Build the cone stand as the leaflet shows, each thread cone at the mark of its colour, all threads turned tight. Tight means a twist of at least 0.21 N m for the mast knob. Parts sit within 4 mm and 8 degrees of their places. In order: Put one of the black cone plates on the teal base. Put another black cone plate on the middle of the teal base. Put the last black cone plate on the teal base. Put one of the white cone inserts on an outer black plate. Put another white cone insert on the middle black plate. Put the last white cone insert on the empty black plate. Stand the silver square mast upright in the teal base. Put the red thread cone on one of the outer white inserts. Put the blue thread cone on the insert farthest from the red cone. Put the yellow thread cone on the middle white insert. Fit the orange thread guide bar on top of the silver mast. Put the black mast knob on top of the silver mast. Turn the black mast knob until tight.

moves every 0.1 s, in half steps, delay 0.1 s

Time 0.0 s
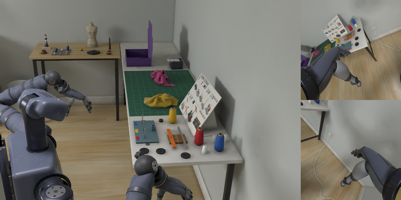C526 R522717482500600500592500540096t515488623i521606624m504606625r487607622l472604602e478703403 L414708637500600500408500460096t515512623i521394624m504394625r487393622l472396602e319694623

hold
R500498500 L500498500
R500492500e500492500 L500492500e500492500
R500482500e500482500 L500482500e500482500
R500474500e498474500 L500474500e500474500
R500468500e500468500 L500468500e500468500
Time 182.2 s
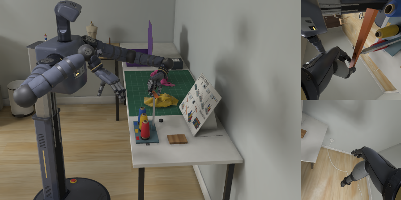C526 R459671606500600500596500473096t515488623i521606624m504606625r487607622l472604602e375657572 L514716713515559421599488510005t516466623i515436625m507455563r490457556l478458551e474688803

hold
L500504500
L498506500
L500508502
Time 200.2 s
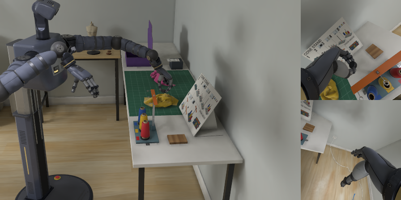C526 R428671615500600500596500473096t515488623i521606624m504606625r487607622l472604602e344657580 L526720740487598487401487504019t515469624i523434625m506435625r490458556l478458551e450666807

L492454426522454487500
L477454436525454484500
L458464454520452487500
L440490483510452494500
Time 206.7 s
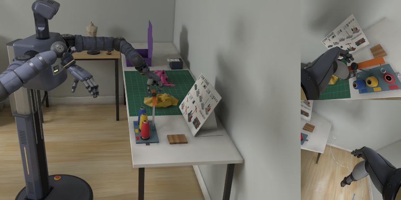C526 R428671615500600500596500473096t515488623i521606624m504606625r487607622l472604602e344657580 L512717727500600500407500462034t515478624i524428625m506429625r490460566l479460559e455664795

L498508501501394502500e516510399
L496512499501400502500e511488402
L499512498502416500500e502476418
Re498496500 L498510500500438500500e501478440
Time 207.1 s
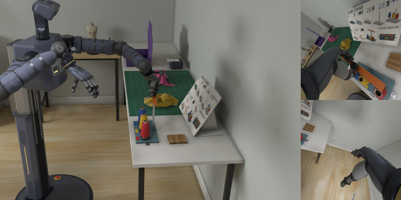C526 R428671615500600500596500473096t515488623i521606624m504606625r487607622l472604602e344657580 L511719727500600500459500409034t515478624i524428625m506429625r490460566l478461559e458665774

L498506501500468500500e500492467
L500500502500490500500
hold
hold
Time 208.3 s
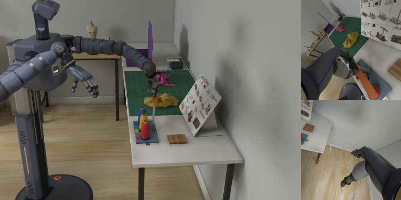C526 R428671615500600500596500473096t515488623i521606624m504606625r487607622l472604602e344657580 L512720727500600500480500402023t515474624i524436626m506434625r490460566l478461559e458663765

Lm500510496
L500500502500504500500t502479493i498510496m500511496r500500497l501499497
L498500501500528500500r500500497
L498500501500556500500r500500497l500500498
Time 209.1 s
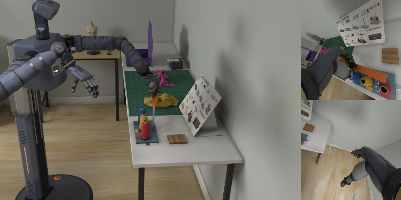C526 R428671615500600500596500473096t515488623i521606624m504606625r487607622l472604602e344657580 L511720727500600501422500438020t516470624i524436625m506436625r490460559l479460553e458659781

L500500502498608501500t501473489i498514495m500514494r500499498
L500500500498606501500t501471489i498515495l500499499
L500500500498600500500r499499499l500499499e474502568
Re498498501 L500500500498592500500m499515494e479490550
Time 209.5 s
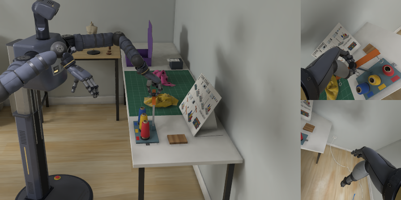C526 R428671615500600500596500473096t515488623i521606624m504606625r487607622l472604602e344657580 L511720727499600501401499514019t515470624i525437625m507435625r490459557l478459551e453657801

L500500500498584500500
L502500499498574500500i497513496r500499499
L502500499498568500500
L502500500498568500500
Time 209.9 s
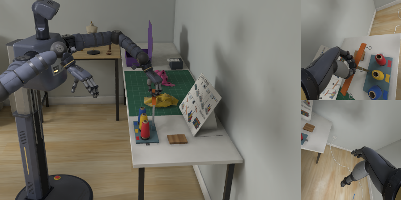C526 R428671615500600500596500473096t515488623i521606624m504606625r487607622l472604602e344657580 L511720726500600501431500573019t515470624i524437625m506435625r490458556l478458551e450658809

L502500500500570500500
L500498500500570500500e507544481
L500498498498570500500e510556469
L499500498498568500500
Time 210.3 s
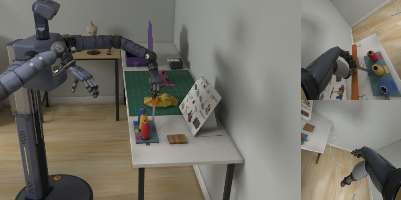C526 R428671615500600500596500473096t515488623i521606624m504606625r487607622l472604602e344657580 L511720727500600500471499596019t515470624i524437625m506435625r490458556l478458551e451664807

L498500500500556500500
L498500500500530500500
hold
hold
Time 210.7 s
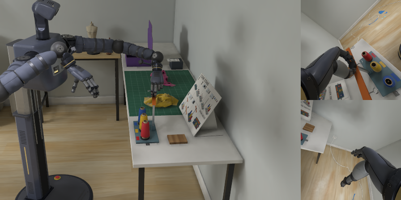C526 R428671615500600500596500473096t515488623i521606624m504606625r487607622l472604602e344657580 L511720726500600500503500600019t515470624i524437625m506435625r490458556l478458551e453670799

hold
hold
L500500500500498500500t502482494i498509497m500509496
L500500500500496498500t500497500i500501500m500502500
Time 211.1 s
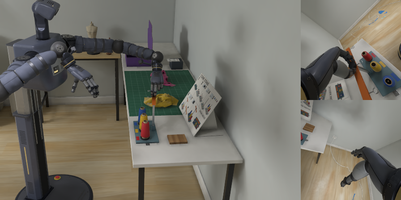C526 R428671615500600500596500473096t515488623i521606624m504606625r487607622l472604602e344657580 L511720727500600500503500600019t515470624i524437625m506435625r490458556l478458551e453670799

L500500500500492498500t500501500i500499500m500499500
L500498502500484500500t500502500i500498500m500498500
L502494500500466502500t500503500i500496500m500497500
L504490501500446500500t500505500i500494500m500494500r500501501l500501501
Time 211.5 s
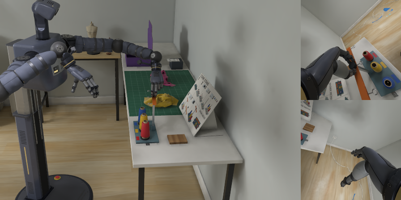C526 R428671615500600500596500473096t515488623i521606624m504606625r487607622l472604602e344657580 L511720727500600500492500600025t514473625i525434626m506433626r490458556l478458551e452669801

L502488500500434500500m500495500r500503503
L500488500500428500500i499497500m500498500r500502506l501502505
L502490500500424500500t501501500l501501503
L502496500500424500500r500500503l501502503
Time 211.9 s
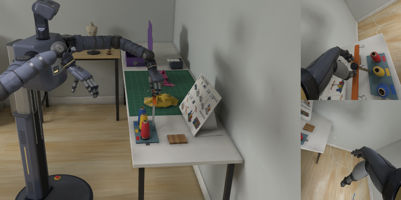C526 R428671615500600500596500473096t515488623i521606624m504606625r487607622l472604602e344657580 L511718727500600501445499583034t514477625i524429626m506428626r490460561l478460554e450665809

L502500499500424500500r500500502l500501504
L502500499500420500500r500500502
L502498500500412500500r500500502l500499503
L502500500500404500500r500500502l501500502
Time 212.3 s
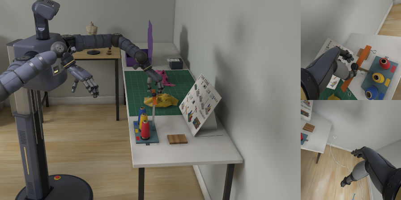C526 R428671615500600500596500473096t515488623i521606624m504606625r487607622l472604602e344657580 L512717727500600500407500537034t515478625i524429626m506429626r490460564l478461558e450662808

L500500500500398500500r500500502
L500500500502396500500
L500500500502394500500
L500502500501394502500e522504398
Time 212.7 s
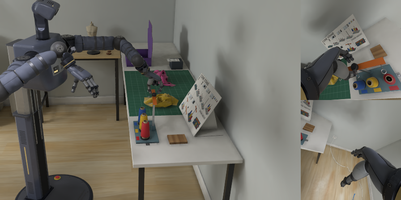C526 R428671615500600500596500473096t515488623i521606624m504606625r487607622l472604602e344657580 L512717727500600499407500462034t515478625i524429626m506429626r490460566l479461560e455663795

L498508500501394502500
L496512499501398502500e506506403
Re500502500 L494518499501416502500e503490414
L498512500502438500500e500482434
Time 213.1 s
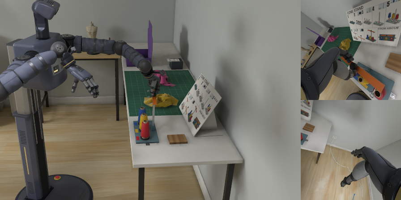C526 R428671615500600500596500473096t515488623i521606624m504606625r487607622l472604602e344656580 L512719727500600500460499408034t515478625i524429626m506429626r490460566l479461560e458665774

L500504502500468500500e500490467
hold
L500500502500500500500
hold
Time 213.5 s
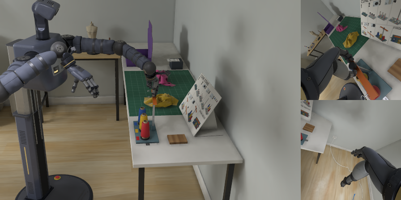C526 R428671615500600500596500473096t515488623i521606624m504606625r487607622l472604602e344657580 L512720727500600500480500402034t515478625i524429626m506429626r490460566l479461560e458662765

Lt500494500i500506500m500506500
hold
Lt500495500i500506500m500506500
Lt500495500i500506500m500506500
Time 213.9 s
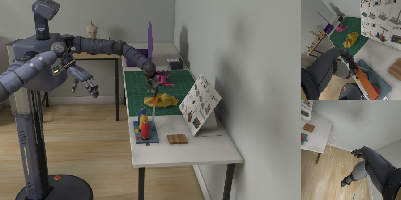C526 R428671615500600500596500473096t515488623i521606624m504606625r487607622l472604602e344657580 L512720727500600500480500402025t515473625i524434626m506433626r490460566l479461560e458662765

Lt500500499i500506500m500501500
Lt500497499i500502499m500503499
Lt501484496i499506498m500508497r500499499l500499498
Lt502475492i498509496m499511495r500500497l500500497
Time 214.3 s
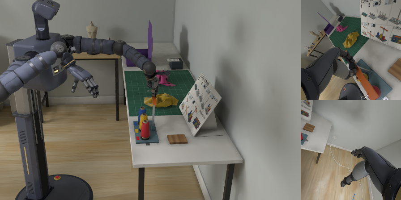C526 R428671615500600500596500473096t515488623i521606624m504606625r487607622l472604602e344657580 L512720727500600500480500402023t515474625i524437626m506436626r490460566l479461560e458662765

L500500500500508500500l501500497
L498500501500532500500i498511497m499512495r500500497l501500497
L498500501500560500500i499512497r500500497
L498500501498586500500t501477493i499512496r500500497l500500498e500480581
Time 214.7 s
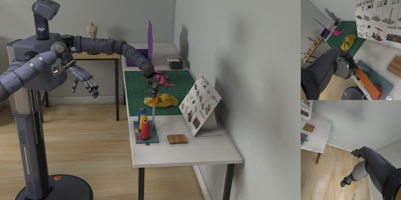C526 R428671615500600500596500473096t515488623i521606624m504606625r487607622l472604602e344657580 L512720727500600500463500407020t516471624i523437626m506436626r490460562l479461556e459662768

L498500501498600500500r500500497l500500498
L497500503500606500500t501475491i497513495m500513494l500500498e485478599
Re500500500 L498500501500608500500t501472489i497514495m500515493r500499497l500499498
L498500500500608502500t501470488l500499498
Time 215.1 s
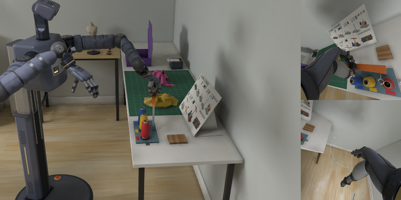C526 R428671615500600500596500473096t515488623i521606624m504606625r487607622l472604602e344658580 L511720727500600500409500458019t516471624i524438625m506436625r490460559l479461553e457657787

L500500500498604501500
L500500500498596500500r499499499l500499499
Re500502500 L500500500498590500500e479496548
L502500500498582501500
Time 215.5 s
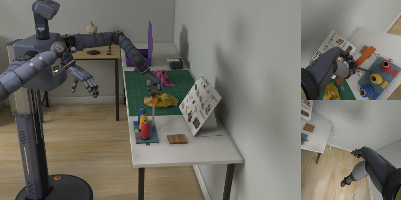C526 R428671615500600500596500473096t515488623i521606624m504606625r487607622l472604602e344657580 L510720727500600501406499533019t516471624i524438625m506436625r490459557l478459552e452657804

L502500500498572501500i497515495r500498499l500499499
L502500499498568500500
L502498500498568500500t500474490i498513495m500514494
L501498502500568500500t500472489i498514495
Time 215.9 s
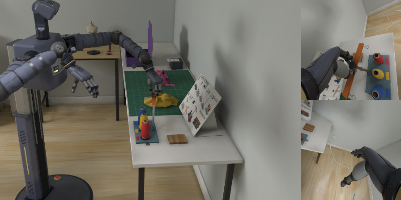C526 R428671615500600500596500473096t515488623i521606624m504606625r487607622l472604602e344657580 L511720726500600501438499578019t516471624i524437625m506436625r490457556l478458551e450658809

L500498500500570498500t499479493i498511496m500511496e510548478
L499498498498570500500e510562468
L498500500498568500500
L498500500498554500500
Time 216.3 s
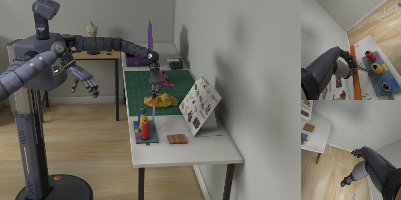C526 R428671615500600500596500473096t515488623i521606624m504606625r487607622l472604602e344657580 L511720727500600500491500600019t516471624i524438625m506436626r490457556l478458551e452669802

L500498498500528500500
hold
hold
L498498501
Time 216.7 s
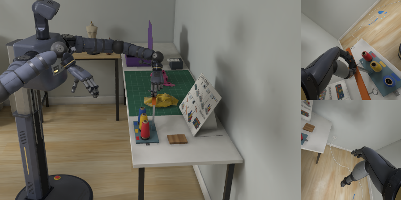C526 R428671615500600500596500473096t515488623i521606624m504606625r487607622l472604602e344657580 L511720726500600500503500600019t516471624i524438625m506436626r490457556l478458551e453670799

hold
hold
hold
L500500500500496500500t500488497i499506499m500507498
L500500500500494500500t500499500i500501500m500501500
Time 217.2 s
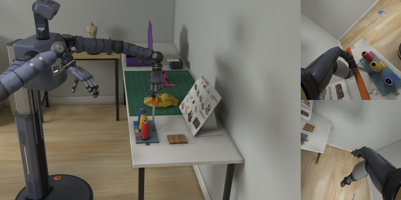C526 R428671615500600500596500473096t515488623i521606624m504606625r487607622l472604602e344657580 L511720727500600500503500600019t515471624i524438625m506436626r490457556l478458551e453670799

L500500502500492500500t500501500i500499500m500499500
L500498502500486500500t500502500i500497500m500497500
L502494500500466500500t500503499i500496499m500496499
L504490501500446500500t500505499i500493499m500494499r500501502l500501501
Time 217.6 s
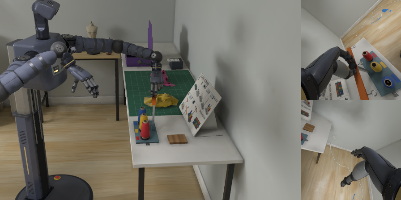C526 R428671615500600500596500473096t515488623i521606624m504606625r487607622l472604602e344657580 L511720727500600500496500600024t515474625i524435626m506434626r490457556l478458551e452670801

L502488500500434500500t500504500i500495500r500502504l500502504
L500488500500428500500m500498500r500501503l501503504e488468532
L500490500500424500500i499499500r500501506l501501505e493464521
L502496500500424500500t500499500e498478508
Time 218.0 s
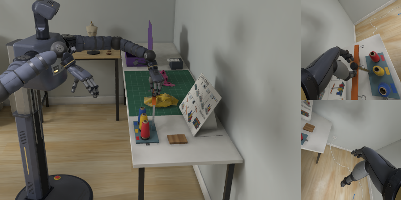C526 R428671615500600500596500473096t515488623i521606624m504606625r487607622l472604602e344657580 L511718727500600500451500587035t515478624i524429625m506428625r490459559l478460554e450665809

L502500500500424500500t500499500r500500504l501500503
L502500499502420500500r500500502l500500502
L502498499500412500500r500500502l500500502
L500500500500404500500
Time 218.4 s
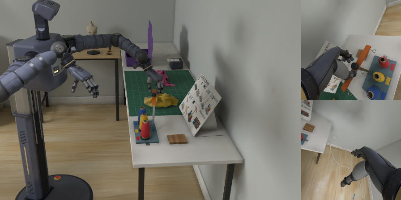C526 R428671615500600500596500473096t515488623i521606624m504606625r487607622l472604602e344658580 L512717727500600500411500545034t515478624i523429625m506429625r490459564l479461558e450662808

L500500500502398500500r500501501
L500502500502396500500
L500502500502394500500e526502408
Re496498499 L500502500501394502500
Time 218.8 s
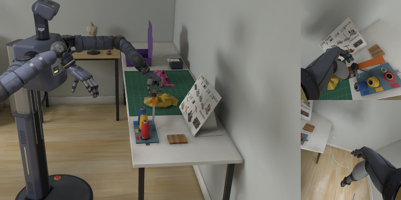C526 R428671615500600500596500473096t515488623i521606624m504606625r487607622l472604602e344658580 L512717727500600500404500472034t515478624i523429625m506429625r490460566l478461559e455663795

L500506500501394502500
L496514501501398502500e506514404
L494516499502416500500e503496414
L498512500502438500500e497482439
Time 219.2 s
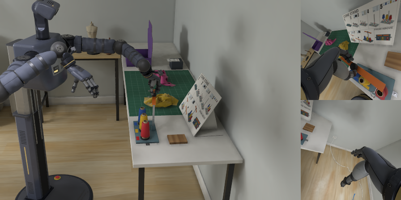C526 R428671615500600500596500473096t515488623i521606624m504606625r487607622l472604602e344657580 L512719727500600500453499412034t515478624i523429625m506429625r490460566l478461559e459664774

L500504502500468500500e500486467
hold
L500500502
hold
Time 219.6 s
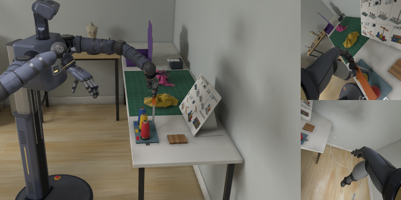C526 R428671615500600500596500473096t515488623i521606624m504606625r487607622l472604602e344657580 L512720727500600500480500402034t515478624i523429625m506429625r490460566l478461559e458662765

Lt500495500i500504500m500505500
hold
Lt500495500i500504500m500505500
Lt500496500i500504500m500505500
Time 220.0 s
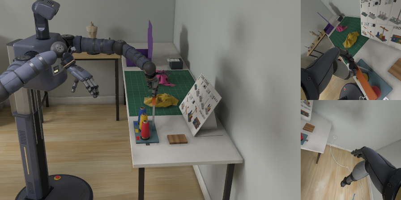C526 R428671615500600500596500473096t515488623i521606624m504606625r487607622l472604602e344657580 L512720727500600500480500402027t515474624i523432625m506432625r490460566l478461559e458662765

Lt500501500i500504500m500503500
Li500504501m500500499
Lt500496499i500499500m500502499
Lt501483496i499504499m500507498r500499498l501500499
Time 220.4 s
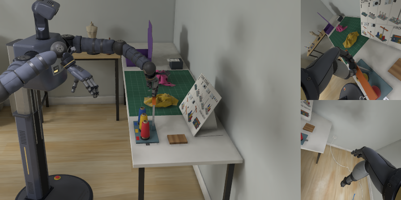C526 R428671615500600500596500473096t515488623i521606624m504606625r487607622l472604602e344657580 L512720727500600500480500402024t515475625i523436626m506435626r490460566l478461559e458662765

Lt502476493i499508497m500511496r500500497l501500497
Li499510496m500512495r500500497
L500500500500508500500t501479493i499511496m500513495r500500497l501500497
L498500500500532500500t501478493r500500497
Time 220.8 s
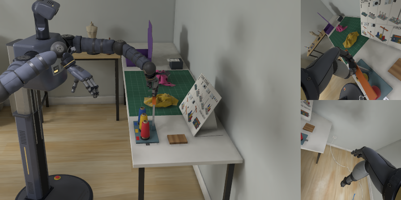C526 R428671615500600500596500473096t515488623i521606624m504606625r487607622l472604602e344657580 L512720727500600500479500402020t516471624i524436625m506435625r490460563l479461557e458662765

L498500500500560500500i498510497r500500497l500500498
L500500502498584500500t501477492m499513495r500500497l500500498
L500500502498600500500t502476492l500500498e493478593
L498500501500606500500t502474490i498512496m499514494r500499498l500499498
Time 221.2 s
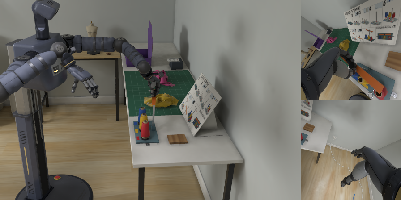C526 R428671615500600500596500473096t515488623i521606624m504606625r487607622l472604602e344657580 L512720727500600500441500419020t516471624i524436625m506436625r490460560l479460554e459660777

L498500500500608500500t502471489i498513496m500515494r500499498
L499500498498608500500l500499499e474490594
Re500500500 L500500500498604500500r499499499l500499499
L500500500498596500500m499516493
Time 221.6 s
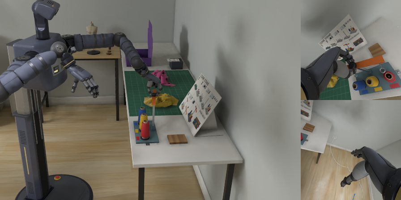C526 R428671615500600500596500473096t515488623i521606624m504606625r487607622l472604602e344658580 L511720726500600501401500488020t516470624i523436625m506436625r490459557l479459552e455656797

L500500500498590501500e479500548
L500500500498582501500t501472489r500498499
L502500500498572500500
L502500499498568500500
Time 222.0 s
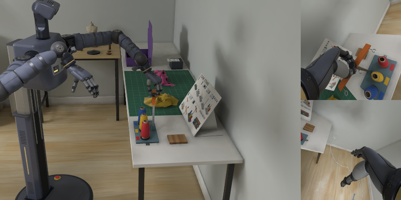C526 R428671615500600500596500473096t515488623i521606624m504606625r487607622l472604602e344657580 L511720727500600501416499554019t516470624i523436625m505436625r490458557l478459551e450656808

L502500499498568500500
L502500500500568500500
L500498500500570500500e507550479
L499498498498570500500e510556469
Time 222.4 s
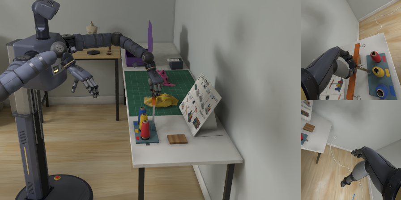C526 R428671615500600500596500473096t515488623i521606624m504606625r487607622l472604602e344657580 L511721727500600501454499589019t516470624i523436625m505436625r490457556l478459551e450661808

L498500500498568500500
L498500500500554500500
L499498498500526500500
Lt500472489
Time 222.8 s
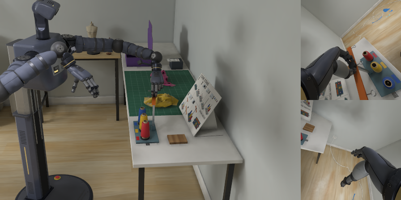C526 R428671615500600500596500473096t515488623i521606624m504606625r487607622l472604602e344657580 L511721727500600500500500600019t516470624i523436625m505436625r490457556l478459551e453669800

hold
hold
hold
hold
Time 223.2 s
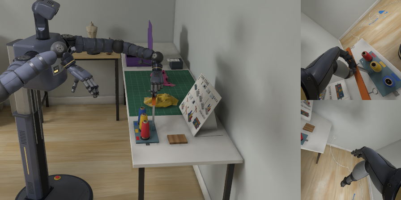C526 R428671615500600500596500473096t515488623i521606624m504606625r487607622l472604602e344657580 L511721726500600500502500600019t516470624i523436625m505436625r490457556l478459551e453669799

hold
L500498500
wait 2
L500498500t499478492i499511496m500513494
L500498500500496500500t500491498i500504499m500505498
L500498500500492500500t500501500i500499500m500499500
